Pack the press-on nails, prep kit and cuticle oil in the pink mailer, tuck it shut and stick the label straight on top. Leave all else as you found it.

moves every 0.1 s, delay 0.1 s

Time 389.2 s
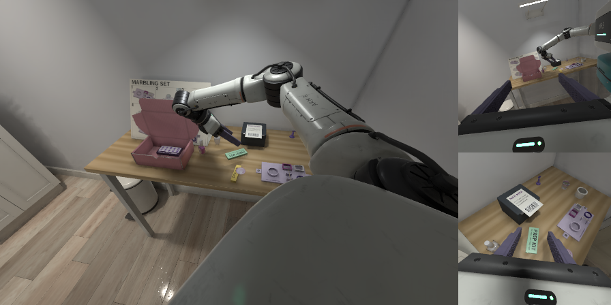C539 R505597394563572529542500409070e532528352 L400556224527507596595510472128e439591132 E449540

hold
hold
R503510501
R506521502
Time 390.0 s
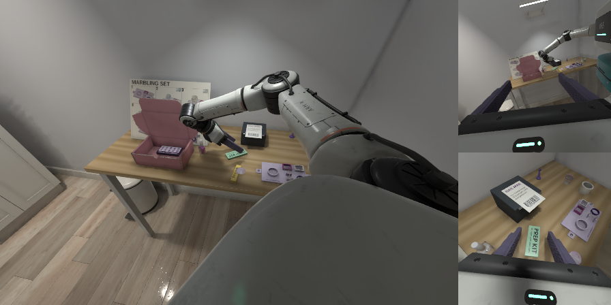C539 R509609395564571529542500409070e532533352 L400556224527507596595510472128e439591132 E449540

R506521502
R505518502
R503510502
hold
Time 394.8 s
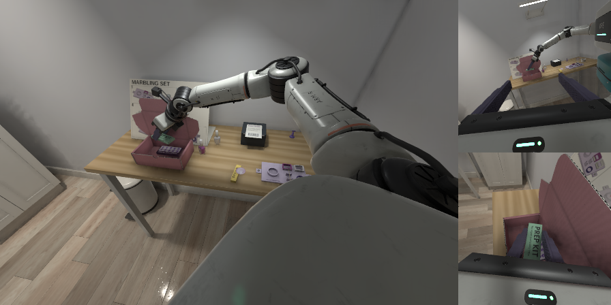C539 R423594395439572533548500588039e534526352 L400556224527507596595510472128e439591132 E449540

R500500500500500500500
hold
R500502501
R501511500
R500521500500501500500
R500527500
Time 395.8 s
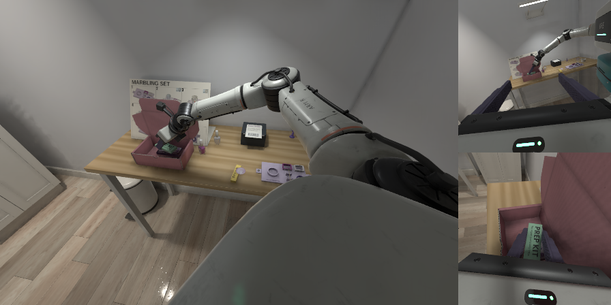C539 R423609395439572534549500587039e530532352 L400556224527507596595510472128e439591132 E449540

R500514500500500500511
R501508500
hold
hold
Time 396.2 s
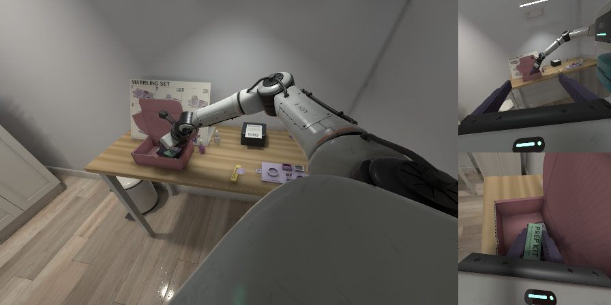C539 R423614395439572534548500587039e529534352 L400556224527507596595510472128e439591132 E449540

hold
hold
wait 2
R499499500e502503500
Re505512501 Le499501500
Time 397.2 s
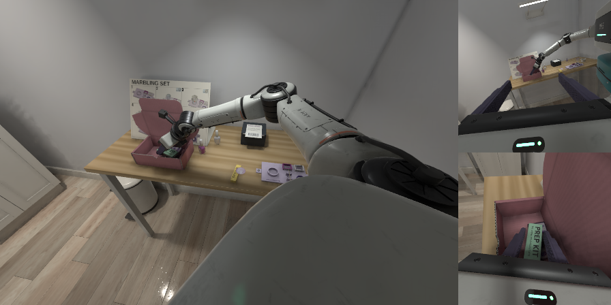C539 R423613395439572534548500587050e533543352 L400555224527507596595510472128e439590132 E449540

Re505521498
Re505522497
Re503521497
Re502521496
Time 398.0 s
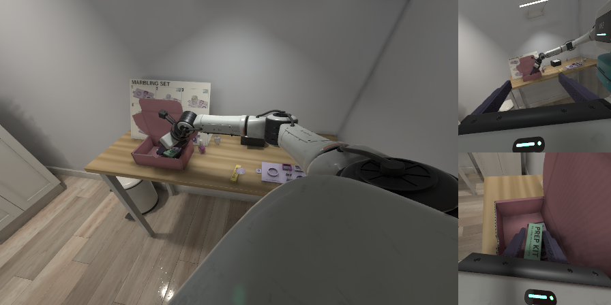C539 R423614395439572534548500588050e535559349 L400556224527507596595510472128e439591132 E449540

Re497522492
Re496523490
Re494522489
Re493521489
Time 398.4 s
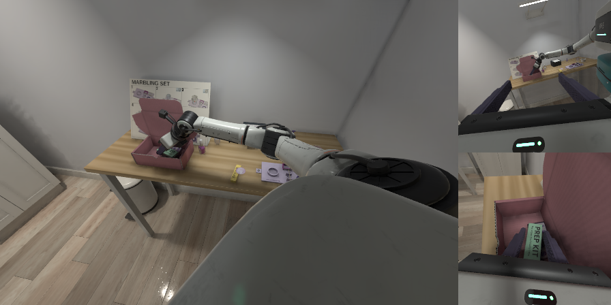C539 R423614395439572534548500588050e533571344 L400556224527507596595510472128e439591132 E449540

Re492521488
Re490521486
Re488520485
Re487519484
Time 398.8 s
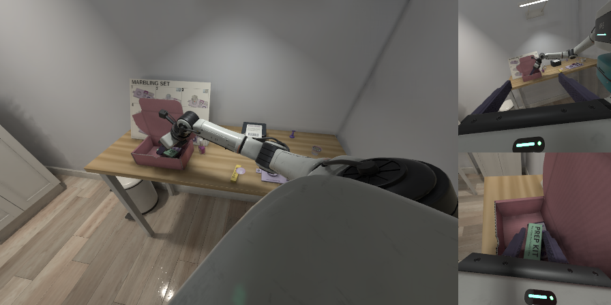C539 R423614395439572533548500588050e529580338 L400556224527507596595510472128e439591132 E449540

Re489514488
hold
hold
hold
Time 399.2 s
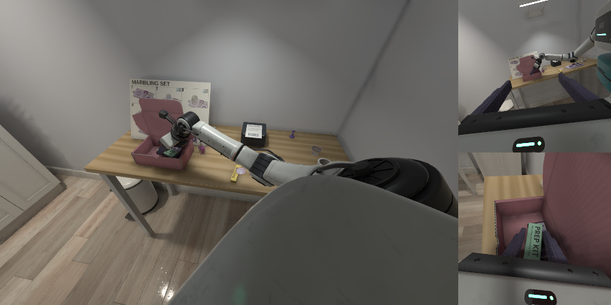C539 R423614395439572534548500587050e527584335 L400556224527507596595510472128e439591132 E449540

R500484500
R500468500
R502460499
R507460496
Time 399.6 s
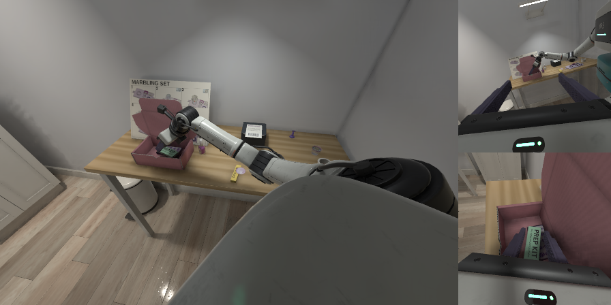C539 R423605395439572534549500587050e526580338 L400556224527507596595510472128e439591132 E449540

R522464488
R536470480500498500503e530502504
R545478476e539505501
R549483474499497500516e545502499
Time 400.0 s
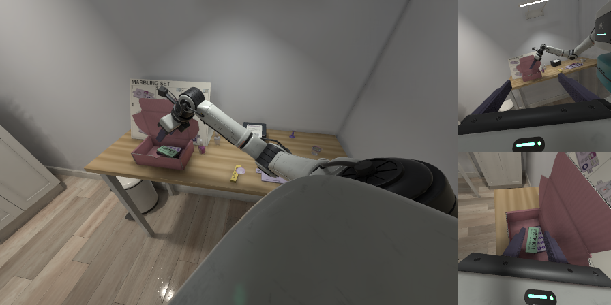C539 R435590389438571534547499588050e538580340 L400555224528507596595510472128e439591132 E449540

R552487474499497500500e550500497
R554490475499497499533e553498494
R554494476499496499500e554497489
R555498478499496499519e555498483
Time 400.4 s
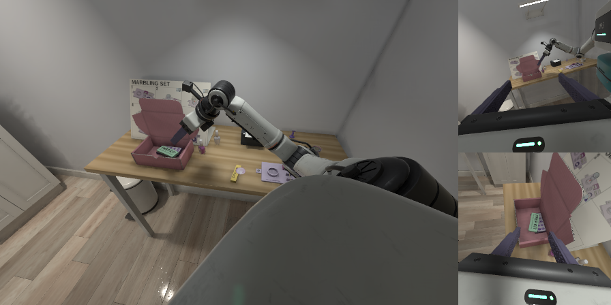C539 R455585379437571532545500589083e555580338 L400556224528507596595510472128e439591132 E449540

R556504479499496499500e551505474
R556509481499496499518e542514465
R555514483499495499500e533521457
R555519485499495499500e526524452
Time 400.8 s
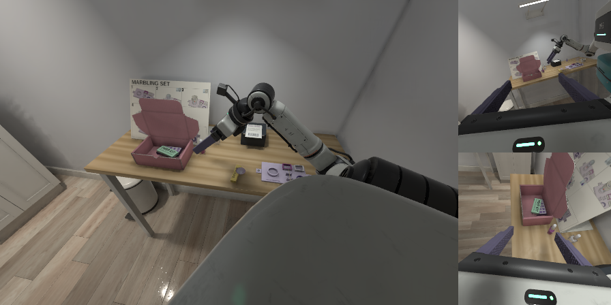C539 R479585370436571528539500592120e577583327 L400556224528507596595510472128e439591132 E449540

R554522486500496499500
R552522487500497499500
R541519489499497499500
R528514492
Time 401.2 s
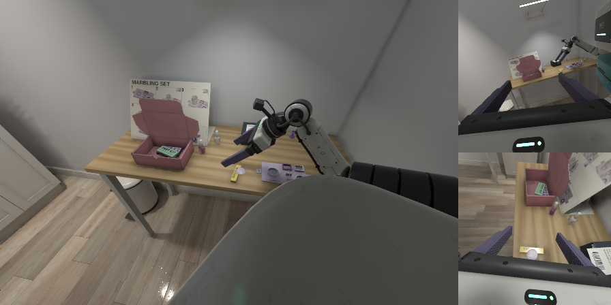C539 R504595363434571523533500594120e588593301 L400556224528507596595510472128e439591132 E449540

R516508496
R508504499
hold
R501501500500500500500
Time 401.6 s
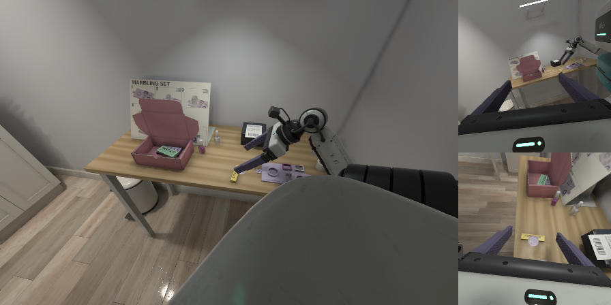C539 R510598362434572522532500595120e589594297 L400556224527507596595510472128e439591132 E449540

R500500500
hold
R499501501
R496510501500499500500
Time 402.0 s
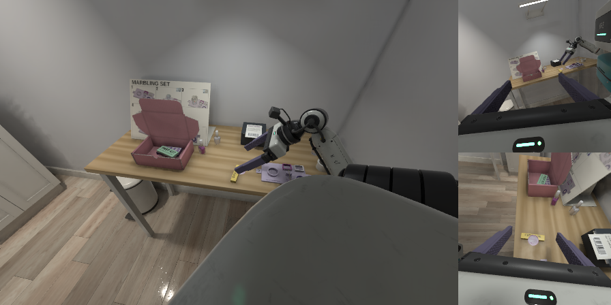C539 R510598362434572522532500595120e589594297 L400556224527507596595510472128e439591132 E449540

R493520502500498500500
R491526503500498500500
R490527503500498500500
R491526502
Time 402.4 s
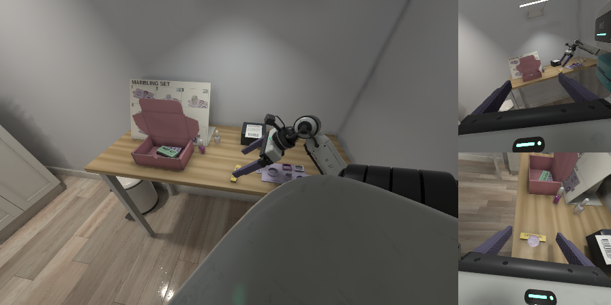C539 R507606363433572520529500596120e587596295 L400556224527507596595510472128e439591132 E449540

R493523502
R494521502
R494518501
R497510501
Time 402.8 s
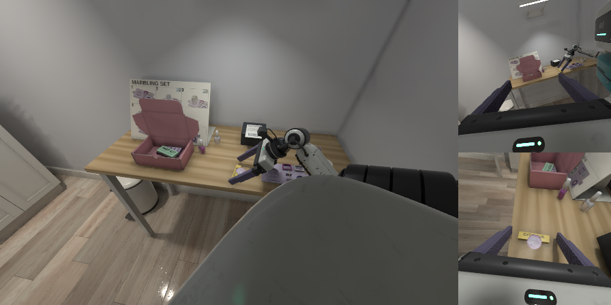C539 R504616363433572519528500596120e586598293 L400556224527507596595510472128e439591132 E449540

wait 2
R500500500500500500460
R500500500500500500460
R500500500500500500460
hold
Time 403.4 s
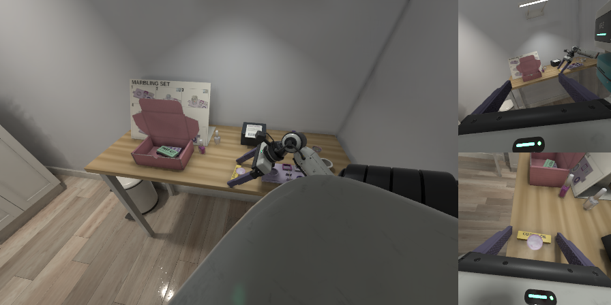C539 R503618364433572520528500596120e585599292 L400556224527507596595510472128e439591132 E449540

R500500500500500500460
R500500500500500500460
R500500500500500500490
R500500500500500500490
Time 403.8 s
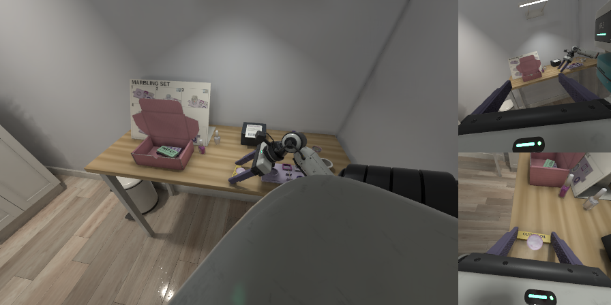C539 R503618364433572520528500596088e585599292 L400556224527507596595510472128e439591132 E449540

R500500500500500500490
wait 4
R489498504
R478495507e488503518
R475490508
R478483506
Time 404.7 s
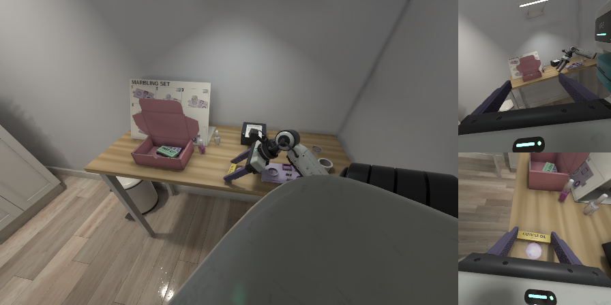C539 R497617366433572519528500596088e583599296 L400556224527507596595510472128e439591132 E449540

R484477505
R489473503
R491471502
R491471501
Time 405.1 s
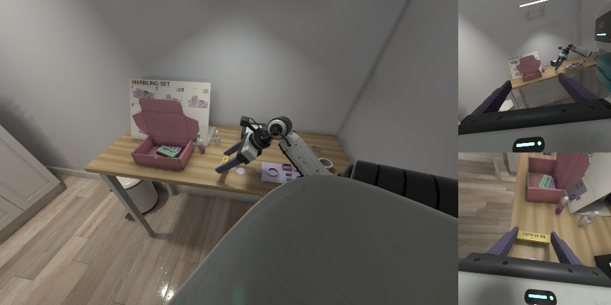C539 R490605368433572520528500596088e579596308 L400556224527507596595510472128e439591132 E449540

R489470499500497501500
R486469494500494501500
R478469479500489502500e489491522
R472469464500484504500
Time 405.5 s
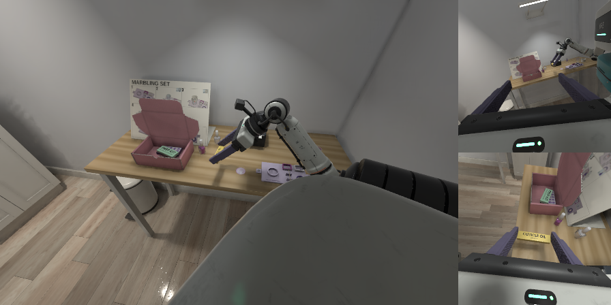C539 R483591363431571513519500598088e576591319 L400556224527507596595510472128e439591132 E449540

R471471456500484504500
R473473453500485504500
R475474451500487504500
R478474450500488503500e484493516
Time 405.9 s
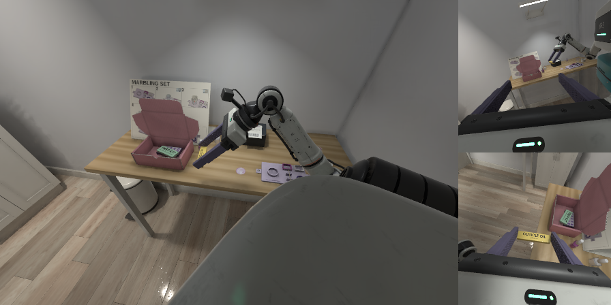C539 R472579343426567498498500600088e571587326 L400556224527507596595510472128e439591132 E449540

R479474449500489503500e480492518
R481476452499490503500e479490518
R485481461499492502500
R490486472499494502500
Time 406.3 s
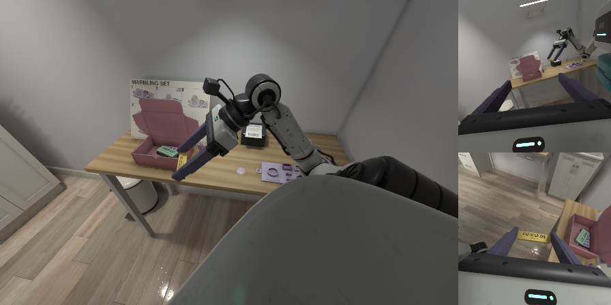C539 R464569323425565488483500599088e562583334 L400556224527507596595510472128e439591132 E449540

R494492485
hold
hold
hold
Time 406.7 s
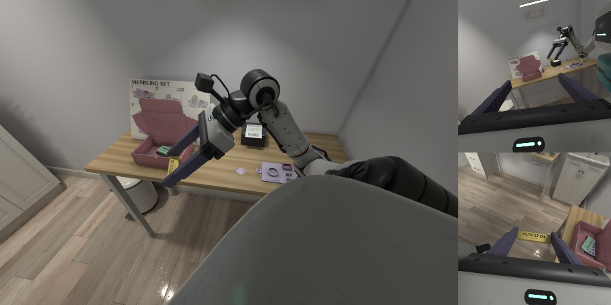C539 R463567319425564485481500598088e560582335 L400556224527507596595510472128e439591132 E449540

B501500503
B503500512
R500500500 B506500525
B509500538
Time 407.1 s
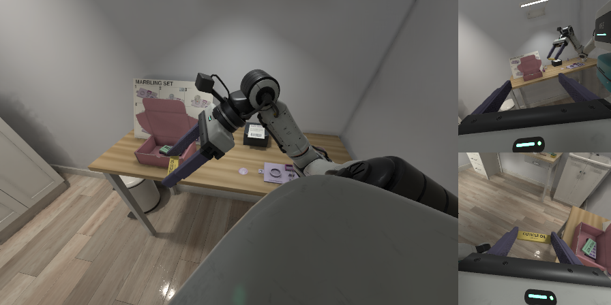C539 R462567319425564485481500598088e561582335 L400556224527507596595510472128e438591133 E449540

R499500500 L500500499 B512501550
B515501559
B517501566
R499500500 B517501571
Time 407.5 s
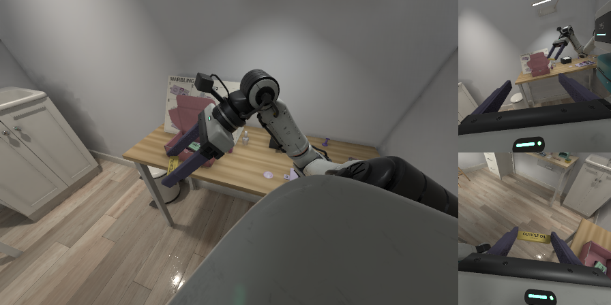C539 R462567319425564485481500598088e560582335 L400556224527507596596510472128e439591132 E449540

L500500499 B518501574
R500500499501499500500 B518501574
B518501572
R500500500500500500500 B516501567
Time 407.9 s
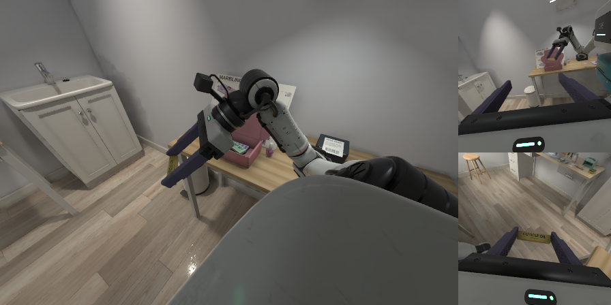C539 R462567319425565485480500598088e560582336 L400556224527507596596510472128e439591132 E449540

R500499500 B514501560
L500500501 B512501551
B510501540
R501500500 B507500528
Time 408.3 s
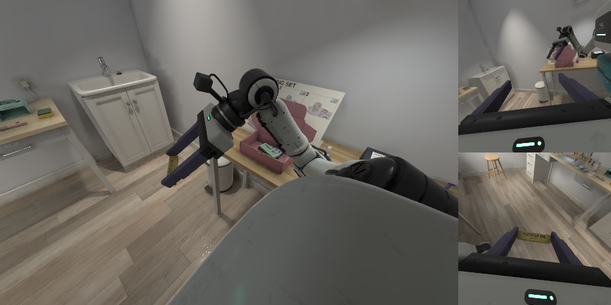C539 R462567319425565485480500598088e562582335 L400556224527507596596510472128e439591133 E449540

B504500515
R502500500 L501500501 B503500502
B508500489
L500500501 B517499478
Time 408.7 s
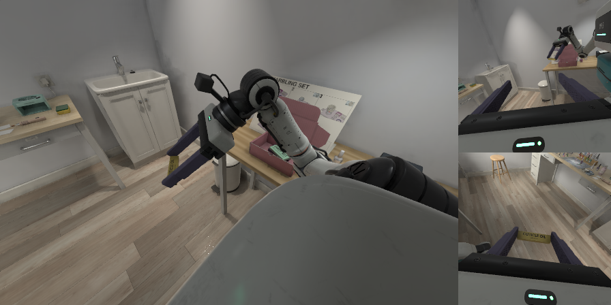C539 R463567319425565485480500598088e560582336 L400556224527507596595510472128e440591132 E449540

L499500502 B526499468
B535499458
R500500501 B542498448
R500500501500501500500 B549497441
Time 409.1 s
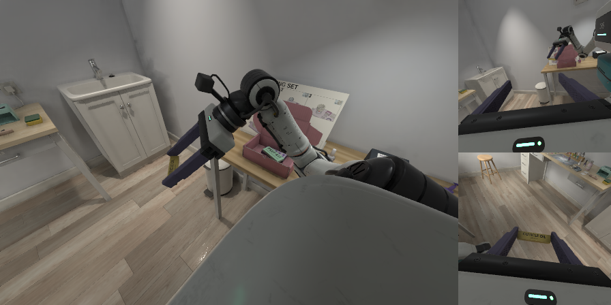C539 R463567319425564485480500598088e560582335 L400555224527507596595510472128e443591130 E449540

R501501501 L500500502 B554497434
B558497429
R500500501 B561496425
B563495423
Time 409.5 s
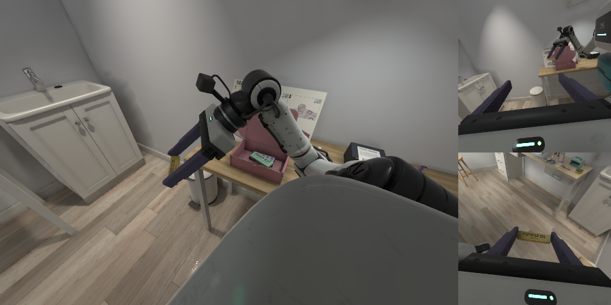C539 R463567319425564486481499598088e560582335 L400556225528507596595510472128e444591128 E449540

B563495422
B562495423
L500500500500500500500 B560496426
B557497430
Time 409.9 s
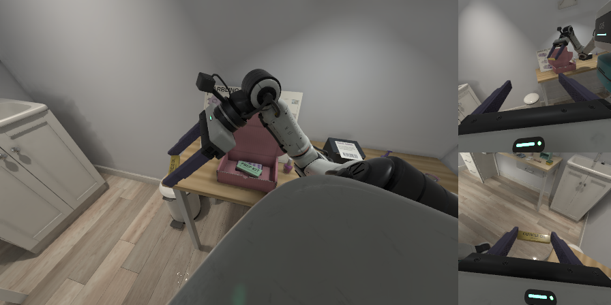C539 R463567320425564486481500598088e560582335 L400556225528507596595510472128e444591128 E449540

B552497436
B546497443
L501499499 B539498452
R500500499 B531499461
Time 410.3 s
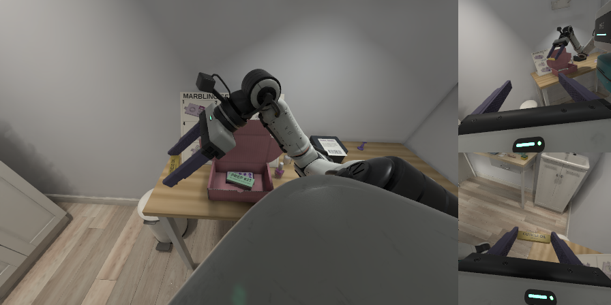C539 R463567319425564486481500598088e561582335 L400556225528507596595510471128e439591132 E449540

B523499471
L501500499 B514500482
L501500499 B506500492
R500499499 L500500497 B500500494
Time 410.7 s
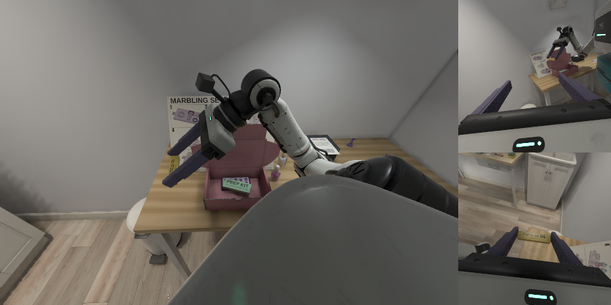C539 R463567319425564486481500598088e561582335 L400556224528507596595510471128e439591132 E449540

B497500486
R500500500 B496500474
L500500501 B496500463
L500500502 B495501453
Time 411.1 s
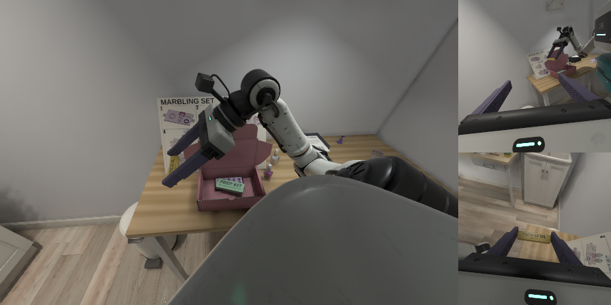C539 R463567319425564486481500598088e560582335 L400556224528507596595510472128e439591132 E449540

R501500501 B494501445
B493500437
B492500431
B491501427
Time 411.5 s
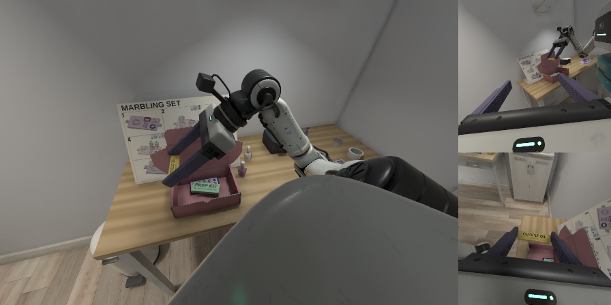C539 R463567319425564486481500598088e561582335 L400556224528507596595510471128e439591132 E449540

L500500500 B490501424
B490501423
B490501423
B491501424
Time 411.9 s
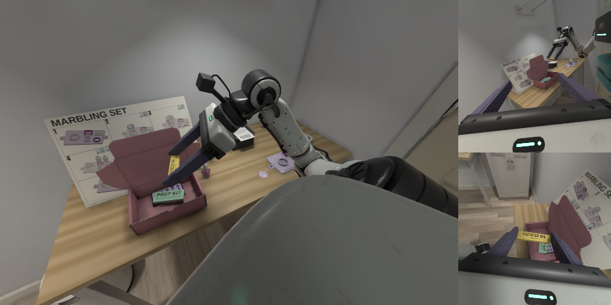C539 R463567319425564486481500598088e557582337 L400556225528507596595510471128e441591131 E449540

B491500427
B492500432
B493500438
L500500499 B493501445
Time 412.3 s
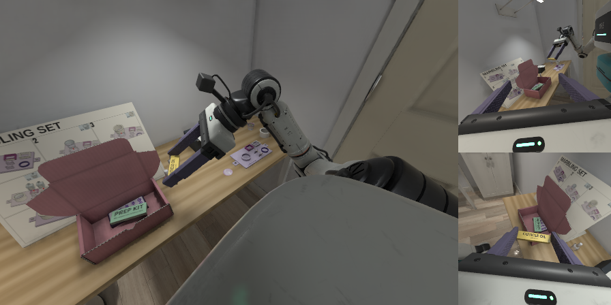C539 R463567319425564486481500598088e561582335 L400556225528507596595510471128e439591132 E449540

B494501454
B495500464
R499500500 B497500474
B498500484
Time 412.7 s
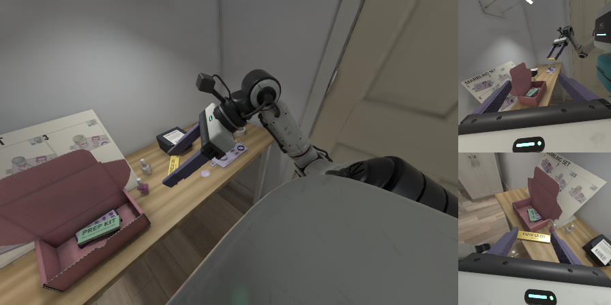C539 R463567319425564486481500598088e559582336 L400556224528507596595510471128e439591132 E449540

R499500499 L500500498
hold
L500500500
hold
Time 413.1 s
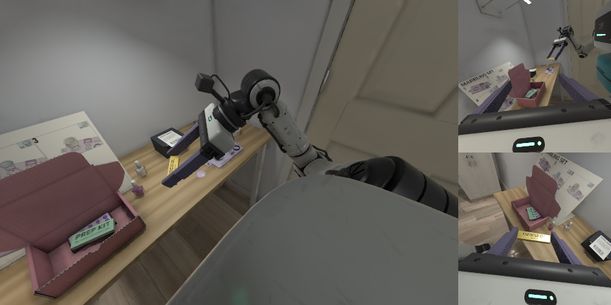C539 R463567319425564486481500598088e560582335 L400556224528507596595510472128e439591132 E449540

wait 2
E512500
E538502
E571503
E602504
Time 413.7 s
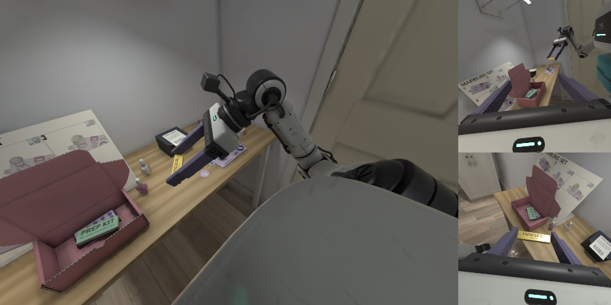C540 R470567322424564493490500599088e569582330 L400555233536507593593510463128e431591138 E454540

E621505
E625505
E611505
E582504
